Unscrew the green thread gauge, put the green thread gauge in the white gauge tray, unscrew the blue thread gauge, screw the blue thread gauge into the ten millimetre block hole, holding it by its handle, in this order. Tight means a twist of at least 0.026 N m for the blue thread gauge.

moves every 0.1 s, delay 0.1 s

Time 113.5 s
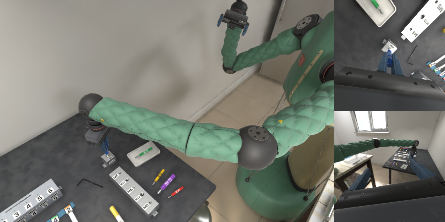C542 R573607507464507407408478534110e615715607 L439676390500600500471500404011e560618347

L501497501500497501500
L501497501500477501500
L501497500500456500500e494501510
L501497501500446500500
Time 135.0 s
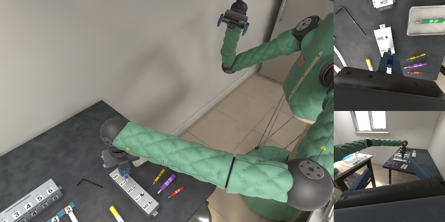C542 R573607507464507407408478534110e614716607 L462679365500600500593500538011e581619321

L501498501500530500500
L501498501500548501500
L501498501500555500500e494503506
L501498500500556500500
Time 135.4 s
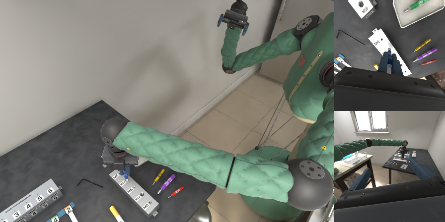C542 R573607507464507407408478534110e614716607 L462679365500600500599500488011e581619321

L501498501500556500500
L501498501500556500500e493503506
L501498501500556501500
L501498501500554500500e494500506
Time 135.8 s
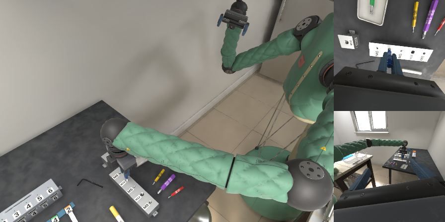C542 R573607507464507407408478534110e614716607 L462679365500600500557500418011e581620321

L501498501500555500500
L501498501500555500500
L501498501500555500500e493504506
L501498501500555501500
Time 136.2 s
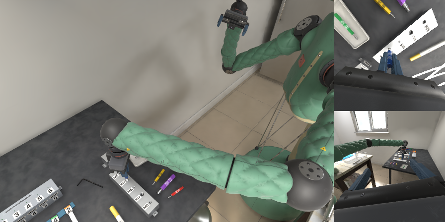C542 R573607507464507407408478534110e614716607 L462679365500600500478500402011e581620321

L501498501500555500500e494501506
L501498501500556500500
L501498501500556500500
L501498501500556500500e493503506
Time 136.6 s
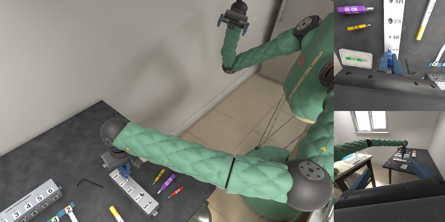C542 R573607507464507407408478534110e614716607 L462679365500600500413500451011e581620321

L501498501500555501500
L501498501500556500500e494500506
L501498501500555500500
L501498502500556500500
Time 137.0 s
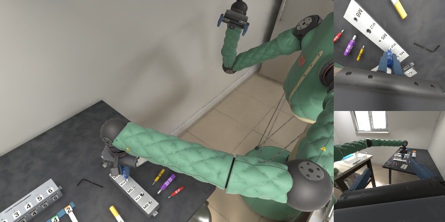C542 R573607507464507407408478534110e615716607 L462679365500600500405500532011e581620321

L501498501500556500500e493504506
L501498501500555500500
L501498501500554500500e494501506
L501498501500550500500
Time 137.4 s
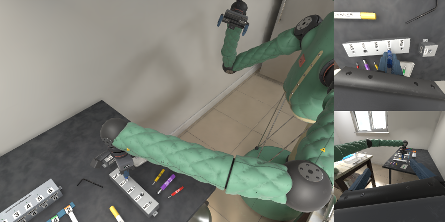C542 R573607507464507407408478534110e615715607 L462679365500600500460500592011e581621321

L501498501500541500500
L501498501500527500500
L501498501500514500500
hold
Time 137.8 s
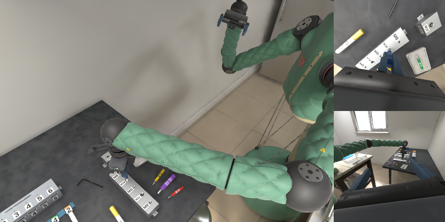C542 R573607507464507407408478534110e614716607 L462680365500600500512500599011e581621321

hold
L501498501500499500511
hold
L501498501500500500500
hold
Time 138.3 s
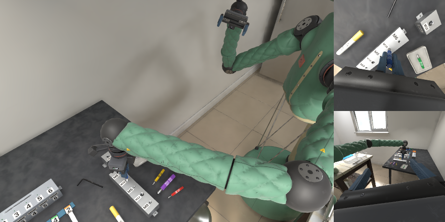C542 R573607507464507407408478534110e614716607 L461680365500600500513500599022e581621321

L502497501500499500500
L502497501500481500500e493499506
L502498501500459500500
L501498501500447501500
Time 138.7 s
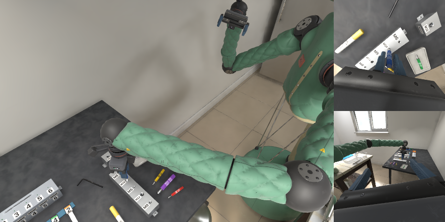C542 R573607507464507407408478534110e614715607 L462679365500600500502500600022e581621321

L501499500500445500500e494500506
L501498500500445500500
L501497501500445500500
L502498501500443500500e493501506
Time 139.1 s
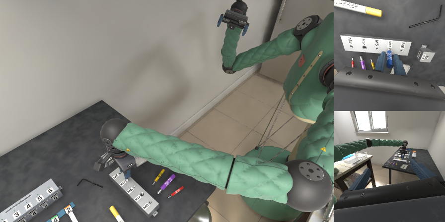C542 R573607507464507407408478534110e614716607 L461680365500600500430500571022e581620321

L501498501500444500500
L501497501500445500500
L501498501500445500500e493502506
L501498501500444500500
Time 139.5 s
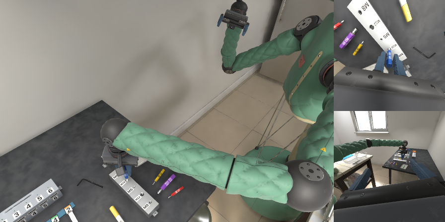C542 R573607507464507407408478534110e614716608 L462679365500600500400500494022e581621321

L502497501500444500500e493501506
L502498501500444500500
L501497501500444500500e494500506
L501498501500445500500
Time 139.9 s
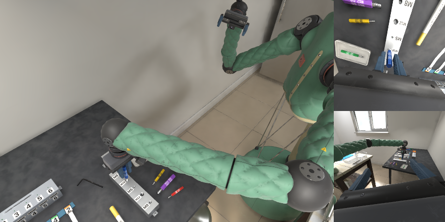C542 R573607507464507407408478534110e615716607 L462679365500600500430500429022e582620321

L501498501500444500500
L501498501500445500500e494499506
L501498501500445500500
L501497501500444500500
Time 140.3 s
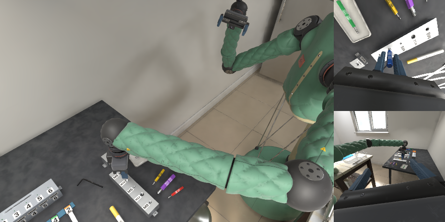C542 R573607507464507407408478534110e614716607 L462680365500600500516500401022e581620321

L502498501500444500500e493502506
L501498500500444500500
L501498500500445501500
L501498501500444501500e495501505
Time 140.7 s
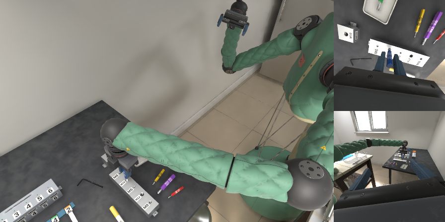C542 R573607507464507407408478534110e614715607 L462679365500600500584500446022e581619321

L502498501500446500500
L501497501500457500500
L501498501500470500500
L501498501500482500500e494498506
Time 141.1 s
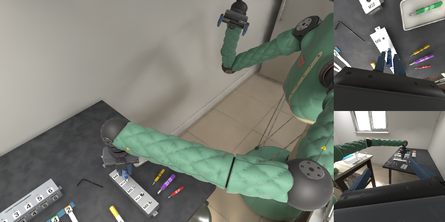C542 R573607507464507407408478534110e614716608 L462679365500600500598500520022e581619321

L502498501500490500500
L502497501500495500500
hold
hold
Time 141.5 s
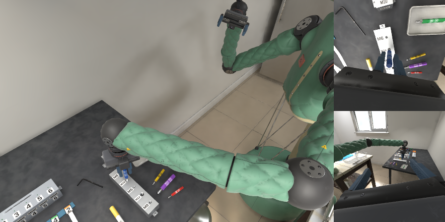C542 R573607507464507407408478534110e614716607 L462679365500600500593500537022e581618321

L501498501500500500486
hold
hold
hold
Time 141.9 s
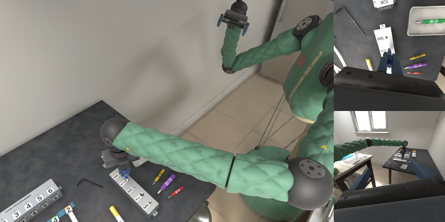C542 R573607507464507407408478534110e614716607 L462679365500600500592500538011e581618321

L501498501500502500500
L501498501500519500500
L501498501500541500500
L501498501500553500500e494502506
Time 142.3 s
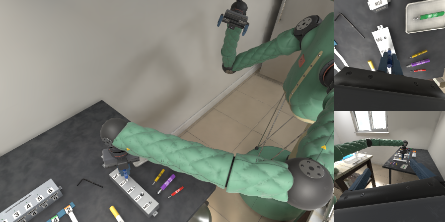C542 R573607507464507407408478534110e614716607 L462679365500600500598500520011e581619321

L501498501500556500500
L501498501500555500500
L501498501500556501500e494502505
L501498501500555500500
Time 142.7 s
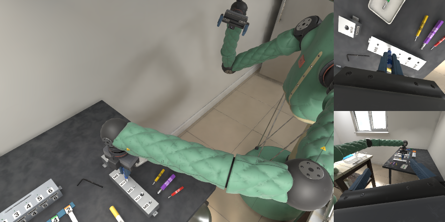C542 R573607507464507407408478534110e614716608 L462680365500600500580500440011e581620321

L501498501500555500500
L501498501500557501500e494502505
L501498501500555500500
L501498501500556500500
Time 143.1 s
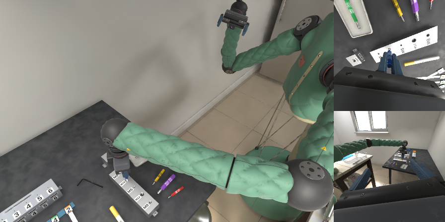C542 R573607507464507407408478534110e614716607 L462680365500600500510500400011e582619321

L501498501500556500500e493505506
L501498501500556500500
L501498501500556501500e494503505
L501498501500556500500
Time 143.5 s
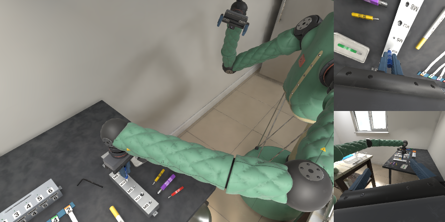C542 R573607507464507407408478534110e614715607 L462680365500600500441500420011e581620321

L501498501500555500500e494500506
L501498501500555501500
L501498501500556500500
L501498501500555500500e493503506
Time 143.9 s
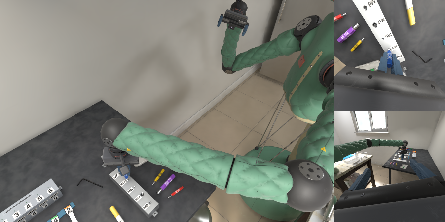C542 R573607507464507407408478534110e614716607 L462680365500600500400500501011e581620321

L501498502500555500500
L501498501500556500500
L501498501500557500500e494501506
L501498501500555500500
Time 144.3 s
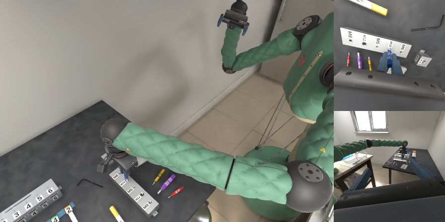C542 R573607507464507407408478534110e614716607 L462680365500600500434500575011e581621321

L501498501500555500500
L501498501500546500500e495503505
L501498501500535500500
L501498501500520500500
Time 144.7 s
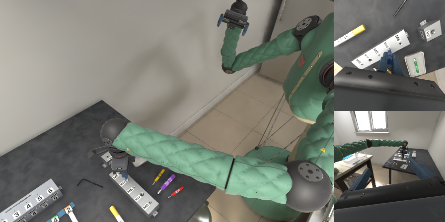C542 R573607507464507407408478534110e614716608 L462680365500600500502500600011e581621321

hold
hold
L502498501500500500511
hold
hold
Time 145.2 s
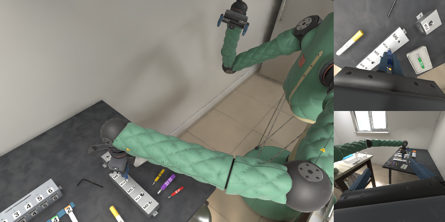C542 R573607507464507407408478534110e614716607 L462680365500600500513500599011e581621321

hold
L501498501500498500500
L501498501500481500500
L501497501500459500500e494499506
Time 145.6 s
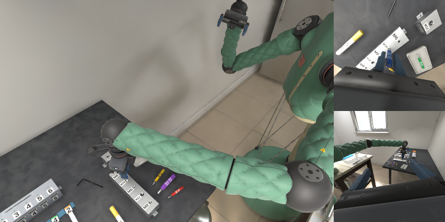C542 R573607507464507407408478534110e614716607 L462680365500600500512500599022e581621321

L501497500500447500500
L501497501500445500500
L502499501500445500500e493501506
L501498501500444500500
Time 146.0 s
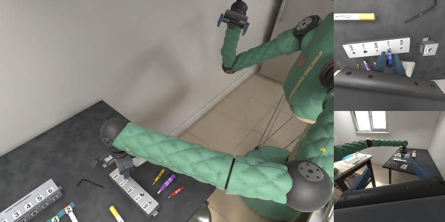C542 R573607507464507407408478534110e614716607 L462680365500600500445500584022e581621321

L501497501500444500500
L501499501499444500500e492502507
L501498501499445500500
L501497501500445500500e494500506
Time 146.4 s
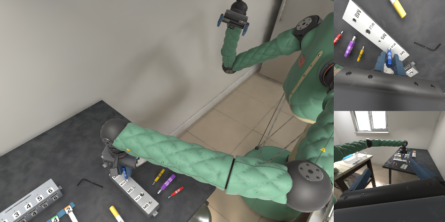C542 R573607507464507407408478534110e614715607 L462680365500600500401500515022e581621321

L502498500500445500500
L501497501500444501500
L501498501500444500500e494500506
L502498501500444500500
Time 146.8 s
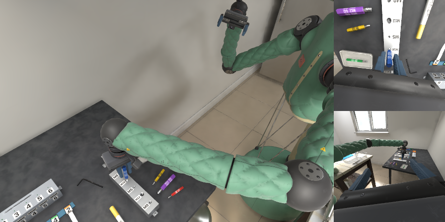C542 R573607507464507407408478534110e614716608 L462680365500600500416500445022e581621321

L501497501500444500500
L501498501500445500500e494501506
L501499501500445500500
L501498501500445500500
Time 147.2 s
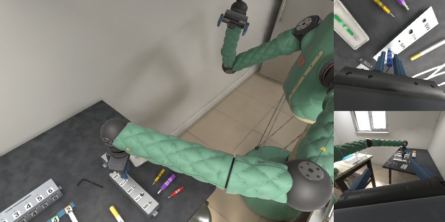C542 R573607507464507407408478534110e614716608 L462680365500600500496500400022e581620321

L501497501500444500500e494500506
L502498501500445501500
L502497501500445501500
L502498500500445500500e493501506
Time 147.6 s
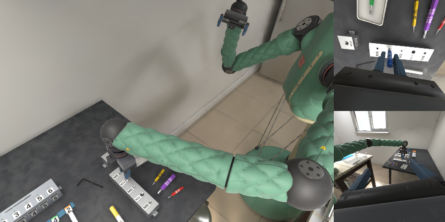C542 R573607507464507407408478534110e614716608 L462680365500600500571500430022e581619321

L501498500500445500500
L500497501500445500500
L501498501500456500500e494500506
L501498501500471500500
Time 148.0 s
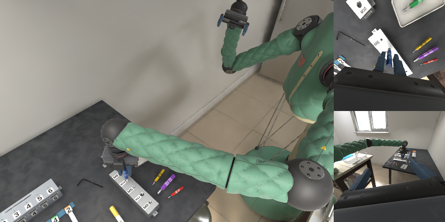C542 R573607507464507407408478534110e614716607 L462680365500600500600500506022e581620321

L502497501500482500500
L502499501500489500500
hold
hold
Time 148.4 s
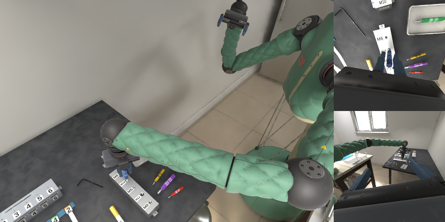C542 R573607507464507407408478534110e614716608 L462680365500600500593500537022e581619321

L501497501500500500486
hold
hold
hold
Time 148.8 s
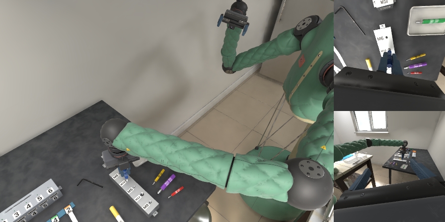C542 R573607507464507407408478534110e614716608 L462680365500600500592500538011e581619321

L501498501500501500500
L501498501500519501500
L501498501500541501500
L501498501500553500500e494501506
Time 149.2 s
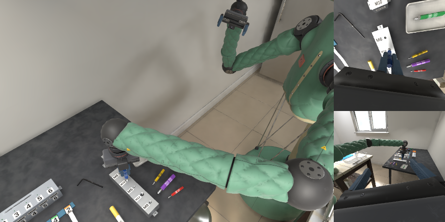C542 R573607507464507407408478534110e614716607 L462680365500600500598500519011e581619321

L501498501500556500500
L501498501500556500500
L501498501500556500500e493504506
L501498501500555500500
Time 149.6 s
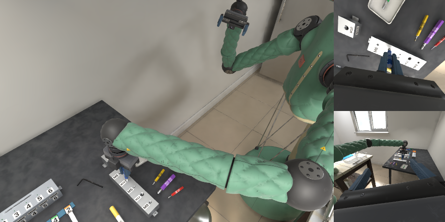C542 R573607507464507407408478534110e614716608 L462680365500600500586500448011e581620321

L501498501500555500500e494501506
L501498501500554500500
L501498501500555500500
L501498501500556500500e493504506
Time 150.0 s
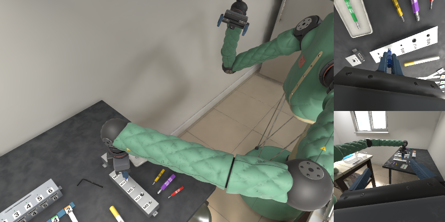C542 R573607507464507407408478534110e614716608 L462680365500600500510500400011e581620321

L501498501500556500500
L501498501500556500500e494500506
L501498501500555500500
L501498501500555500500
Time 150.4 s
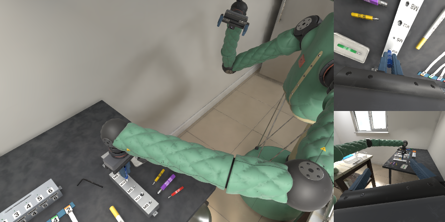C542 R573607507464507407408478534110e614716608 L462680365500600500432500427011e581620321

L501498501500555500500e493503506
L501498501500557500500
L501498501500556500500e493503506
L501498501500556500500
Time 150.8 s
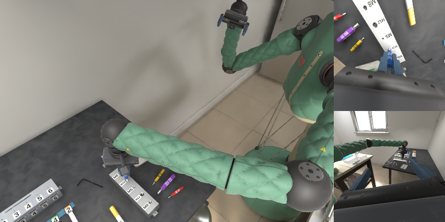C542 R573607507464507407408478534110e614715607 L462680365500600500400500491011e581621321

L501498501500555500500e494501506
L501498501500555500500
L501498501500556500500
L501498501500555500500e493502506
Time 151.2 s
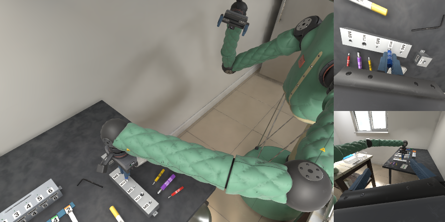C542 R573607507464507407408478534110e614716608 L462680365500600500434500575011e581621321

L501498501500555500500
L501498501500546500500
L501498501500535500500e494501506
L501498501500520500500
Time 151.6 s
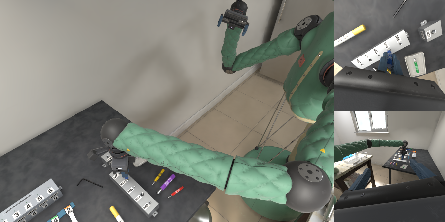C542 R573607507464507407408478534110e614716607 L462680365500600500501500600011e581621321

hold
L501498501500501500500
hold
L501498501500500500511
hold
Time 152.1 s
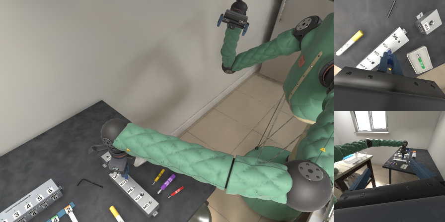C542 R573607507464507407408478534110e614716608 L462680365500600500514500599011e581621321

hold
hold
L502498501500498500500
L502498501500481500500
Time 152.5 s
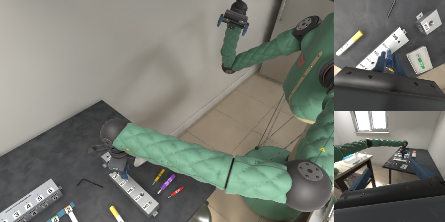C542 R573607507464507407408478534110e614716608 L461680365500600500513500599022e581621321

L501498501500459500500
L501498501500447500500e493502506
L501497501500445500500
L502497501499445501500e495499505
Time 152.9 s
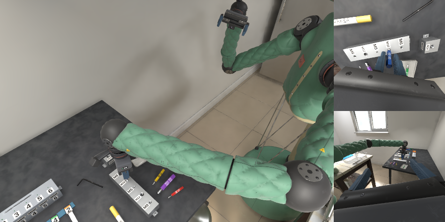C542 R573607507464507407408478534110e614716608 L461680365500600500454500589022e581621321

L502498500499445500500
L501497501500444500500
L500498501500445500500e492501507
L501499501500444500500
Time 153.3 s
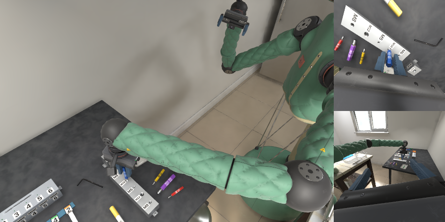C542 R573607507464507407408478534110e613716608 L462680365500600500406500535022e581621321

L502497501500444500500
L502498500500444500500e493501506
L501497501500444501500
L501497501500445501500
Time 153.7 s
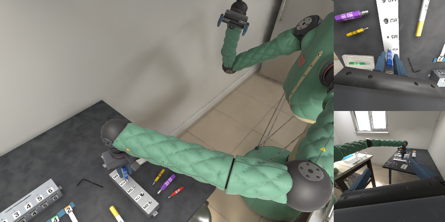C542 R573607507464507407408478534110e614715607 L462680365500600500417500444022e581620321

L502499501500445500500e494500506
L501498501500445500500
L501497501500445500500
L501497501500444500500e494500506
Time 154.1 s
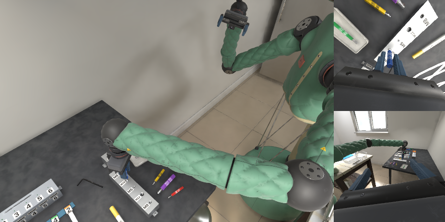C542 R573607507464507407408478534110e614716608 L462680365500600500485500401022e582620321

L501498501500445500500
L501497501500444500500
L501499500500444500500e493503506
L501498500500444501500
